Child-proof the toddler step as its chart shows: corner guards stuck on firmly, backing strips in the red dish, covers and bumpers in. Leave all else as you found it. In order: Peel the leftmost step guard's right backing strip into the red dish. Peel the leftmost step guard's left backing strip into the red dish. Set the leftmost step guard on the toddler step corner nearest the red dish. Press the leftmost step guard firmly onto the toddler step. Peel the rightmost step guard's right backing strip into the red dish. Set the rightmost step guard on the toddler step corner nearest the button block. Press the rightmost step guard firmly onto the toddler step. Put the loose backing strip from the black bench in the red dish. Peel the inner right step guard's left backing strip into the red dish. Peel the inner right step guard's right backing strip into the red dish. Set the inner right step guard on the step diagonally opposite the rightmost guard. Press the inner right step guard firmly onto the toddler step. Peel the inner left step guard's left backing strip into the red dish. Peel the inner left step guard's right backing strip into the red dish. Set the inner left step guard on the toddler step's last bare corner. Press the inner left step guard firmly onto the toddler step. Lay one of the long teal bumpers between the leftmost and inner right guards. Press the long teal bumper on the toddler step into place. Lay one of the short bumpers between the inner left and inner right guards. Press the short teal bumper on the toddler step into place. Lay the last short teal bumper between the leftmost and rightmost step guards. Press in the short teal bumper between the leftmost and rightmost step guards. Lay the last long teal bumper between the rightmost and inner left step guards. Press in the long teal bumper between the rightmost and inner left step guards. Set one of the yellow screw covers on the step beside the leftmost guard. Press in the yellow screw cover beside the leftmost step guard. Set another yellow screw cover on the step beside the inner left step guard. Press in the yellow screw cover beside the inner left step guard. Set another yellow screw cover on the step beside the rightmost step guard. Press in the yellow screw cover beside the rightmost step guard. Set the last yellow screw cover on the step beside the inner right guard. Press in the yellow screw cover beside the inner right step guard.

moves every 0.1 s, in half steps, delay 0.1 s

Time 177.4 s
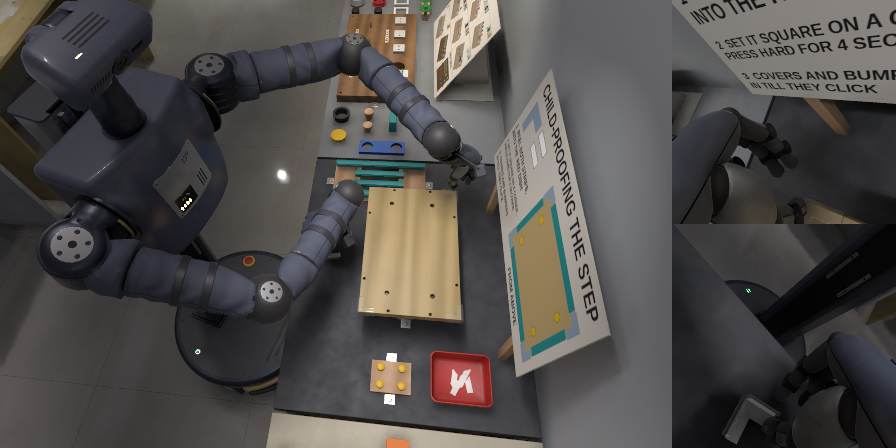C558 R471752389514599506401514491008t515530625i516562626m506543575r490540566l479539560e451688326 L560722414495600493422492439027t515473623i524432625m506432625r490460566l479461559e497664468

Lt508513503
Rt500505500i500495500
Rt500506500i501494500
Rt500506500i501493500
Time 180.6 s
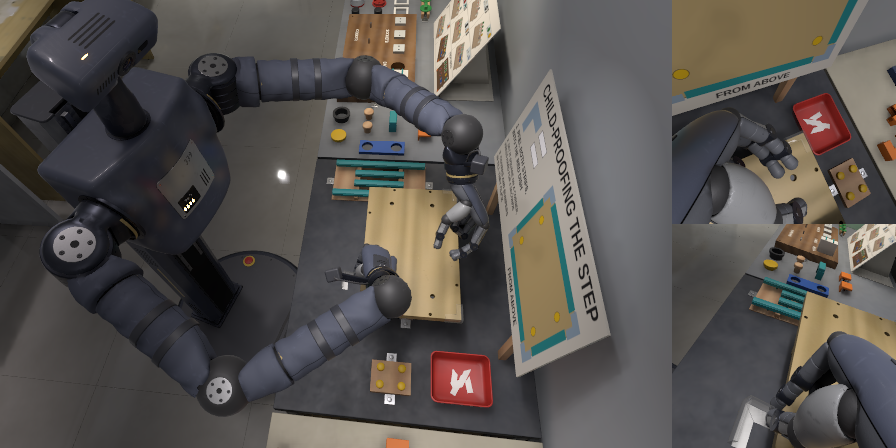C558 R495716349462590520535494593000t515538625i516552626m506545565r490543557l478541552e436681285 L539687345442559444419455537026t515474624i523434626m506433625r490460566l479461560e501667446

R546476438517572543500 L526466379437510500500
R545480436520570546500 L533504383443502499500
R547480435523566547500 L536540393451496498500
R548482437525564549500 L527558418468494499500
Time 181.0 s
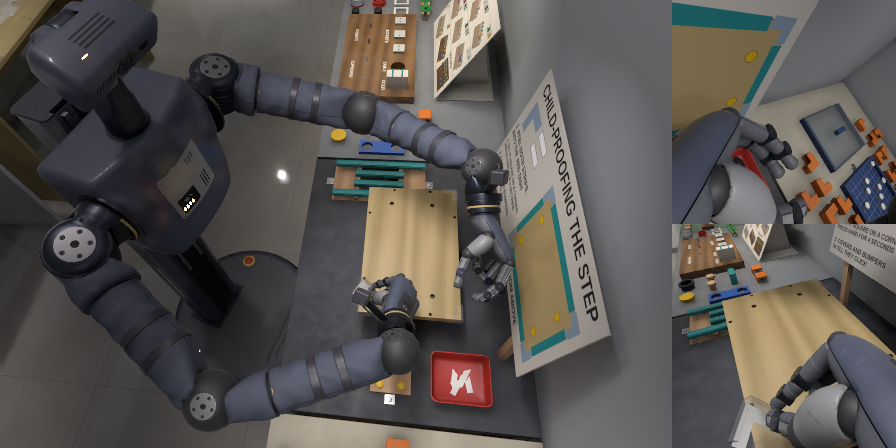C558 R503711339454573550574500568000t515538625i516552626m506545565r490543557l478541552e432681281 L544683323439536429421472555026t515474624i523434626m506433625r490460566l479461560e500674430

R548482437527564548500 L517556447484496501500
R546484438532562549500e486502488 L509532474
R546484440536560550500e489502491 L501512491498498499500
R548486439539558551500e492504494
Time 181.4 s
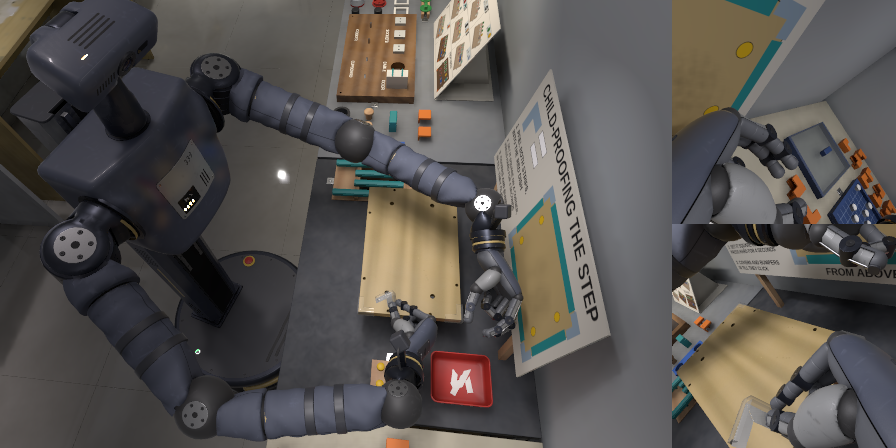C558 R514706326464542583593520530000t515538625i516552626m506545565r490543557l478541552e430682279 L547692313440527425420478556026t515474624i523434626m506433625r490460566l479461560e495678414

R549488441541556550500
R551488440542552550500
R551488442546550549500
R552488444550548547500
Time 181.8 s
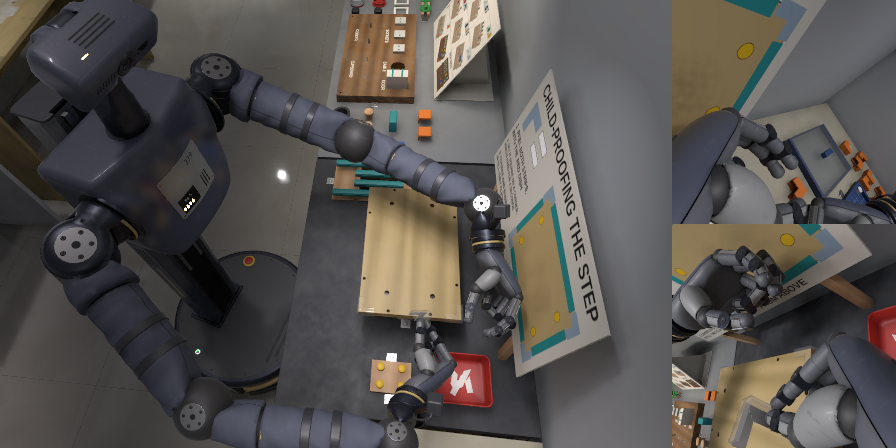C558 R526701314492505600587549504000t515538625i516552626m506545565r490543557l478541552e429683278 L547692313441527424420479556026t515474624i523434626m506433625r490460566l479461560e495679414

R551490449550546545500
R543492457543536537500
R533494471531526526500
R518498484517514514500
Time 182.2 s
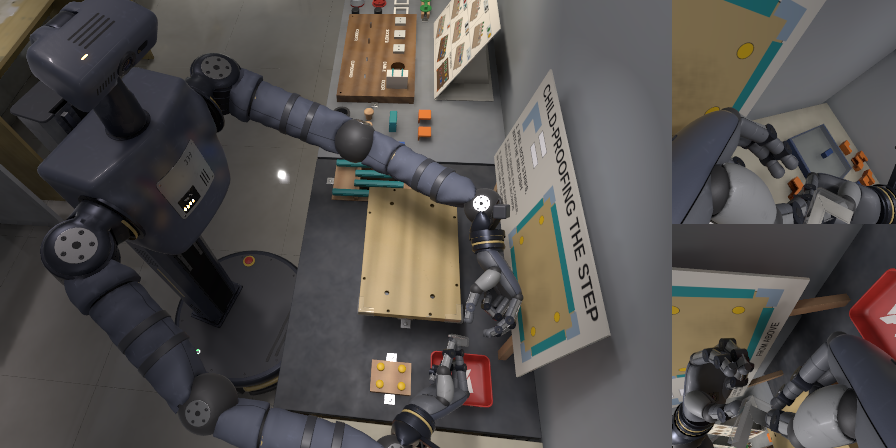C558 R537698303525474593569572502000t515538625i516552626m506545565r490543557l478541552e430684280 L547692313441527424420479556026t515474624i523434626m506433625r490460566l479461560e495679414

Rt502509497
hold
R501498502500500500500
hold
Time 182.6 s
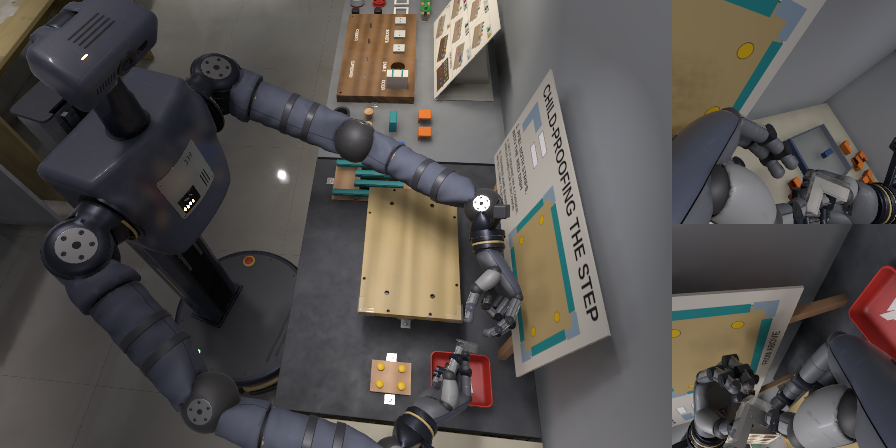C558 R539698302530471591566575503000t515538625i516552626m506545565r490543557l478541552e431684281 L547692313441527424420479556026t515474624i523434626m506433625r490460566l479461560e495679414

hold
R498500501
hold
L493496490499498496500
L479490473496496489500
L472492463494496487500
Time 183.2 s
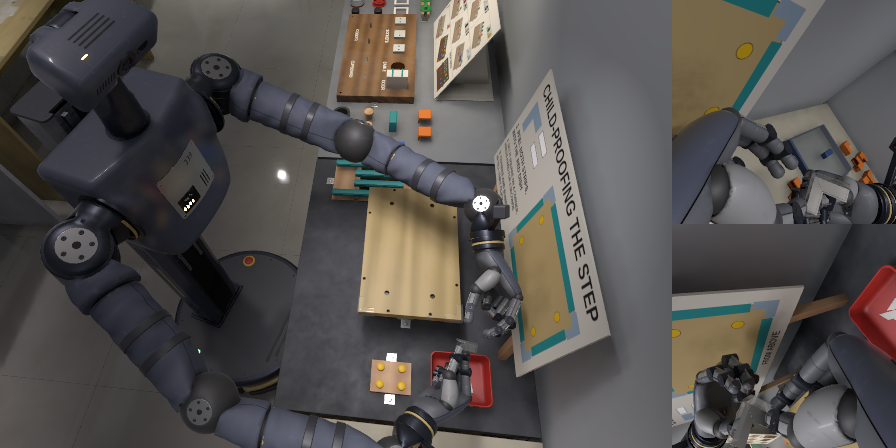C558 R539698302530471591566575503000t515538625i516552626m506545565r490543557l478541552e430684281 L547692312441528424419480555026t515474624i523434626m506433625r490460566l479461560e495679415

L476498461495496491500
L487502471498498494500
L496502487
L499500498
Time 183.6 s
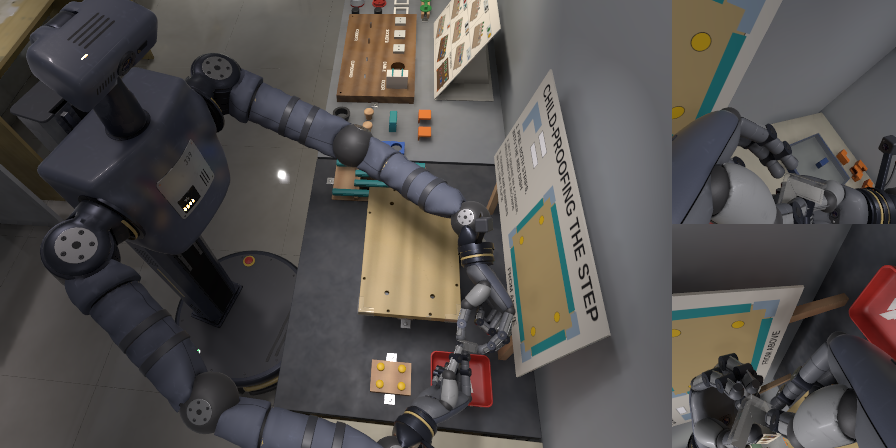C558 R538698302530471591566575503000t515538625i516552626m506545565r490543557l478541552e430684281 L543691304445530422417488554026t515474624i523434626m506433625r490460566l479461560e494682413

hold
Lt500491500i500506500m500505500
Lt500490500
Lt500498500i500506500m500505500
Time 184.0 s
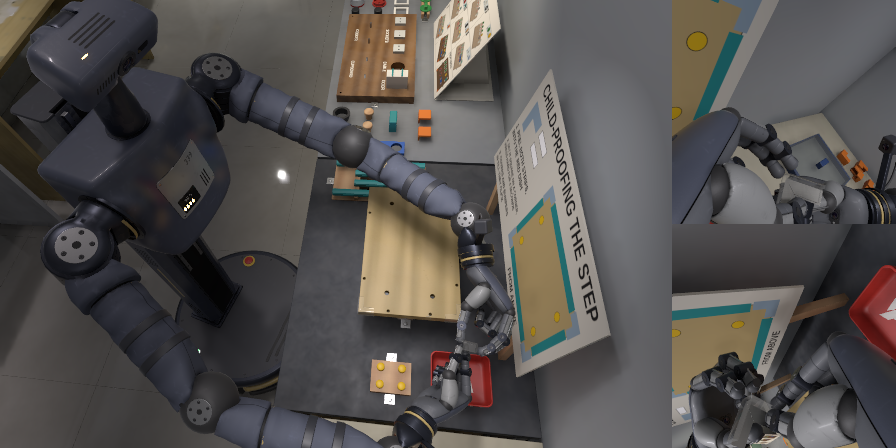C558 R539698302530471591566575502000t515538625i516552626m506545565r490543557l478541552e430684281 L543691304445530422417488554024t515472624i523434626m506434625r490460566l479461560e494682413

Lt500499499i500502499m500501499
Lt500492497i500504498m500504498r500500499l500500499
Lt501482495i499506498m500506497r500500497l501500497
Lt501484496
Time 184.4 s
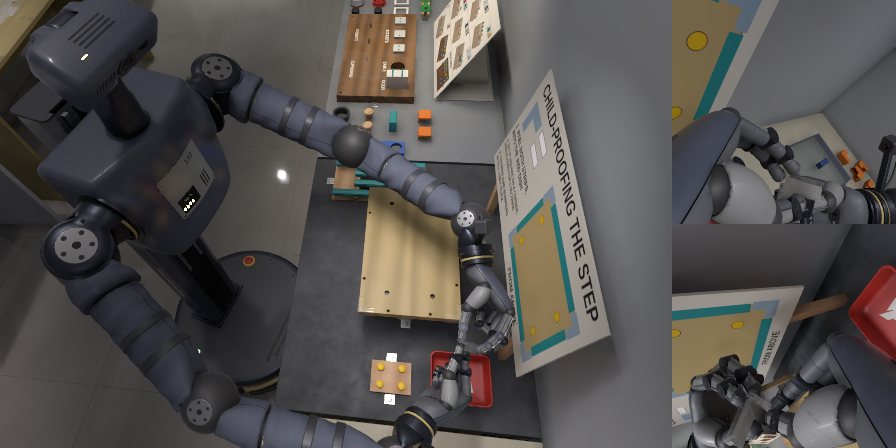C558 R539698302530471591566575503000t516538625i516552626m506545565r490543557l478541552e430684281 L543691304445530422417488554016t515469624i524440625m506438625r490460566l478461559e494682413

Lt501486496r500500497
L500500500i499507498m500507498r500500497l501499497
hold
Lm500507497r500500497
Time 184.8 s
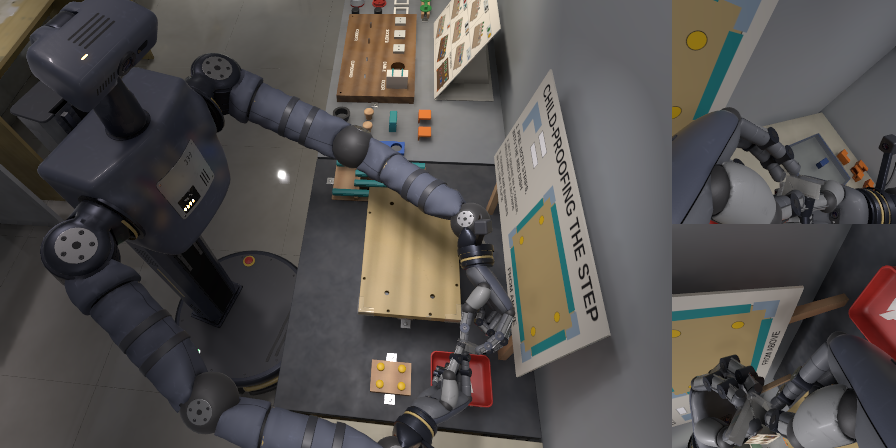C558 R539698302530471591566575502000t516538625i516552626m506545565r490543557l478541552e430684281 L543691304445530422417488554014t516467624i524439625m506437625r490460562l479461556e494682413

Lt501486495r500500497l500500498
Li498507497l500500498
Rt500505499i500497499 Lt501485495m499507497r500499497l500500498
Rt500501500i500501500 Li498508497l500499498
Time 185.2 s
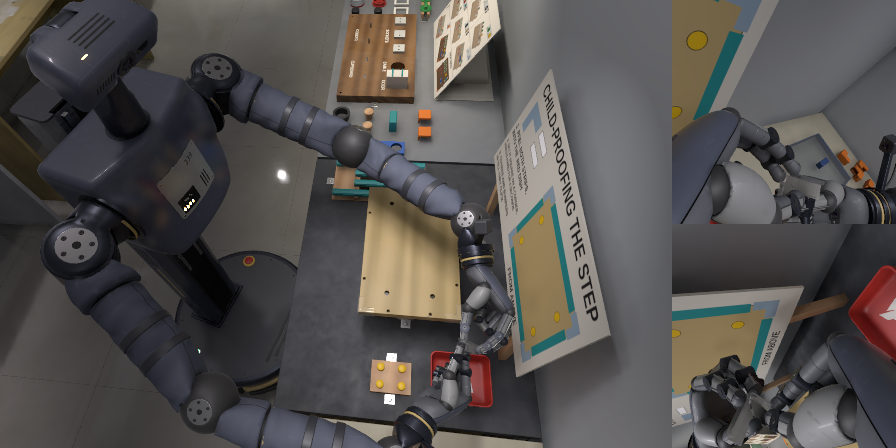C558 R539698302530471591566575502000t516538625i516552626m506545565r490543557l478541552e430684281 L543691304445530422417488554013t516467624i524440625m506438625r490460559l479460553e494682413

Rt500499500i500502500 Lt501484495
Rt500497499i499503500 Lm500507497r500499499
Rt500496499i499505500 Ll500499499
Rt500493499i498512500m500499502r500499502l500500502 Li499509497m500508496r499499499
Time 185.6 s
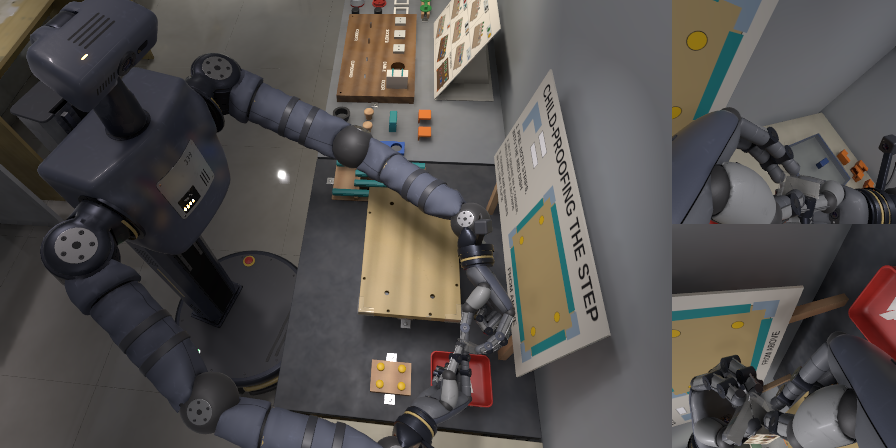C558 R539698302530471591566575502000t516536625i517552626m506545565r490543557l478541552e430684281 L543691304445530422417488554013t516466624i523439625m505438625r490459557l479459551e494682413

Ri499514499m500499505r500498503 Lt500484494r499499499
Rt500498500i499509498m500499507r500497504l500498505 Lt501483494r499498499
Ri500503499m500498504r500499506
Rt500502500i500499500m500499503l500500503
